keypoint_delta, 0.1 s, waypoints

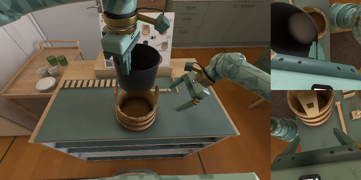R 176 407 284, -56 83 -2, -3 0 100, 110. L -27 227 261, 1 100 4, -35 4 -94, 2. Base. Camera 566, 0 78 62, 100 0 0

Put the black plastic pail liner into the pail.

R499499500500501495501502504 L499518493501500501498501492 B500500500
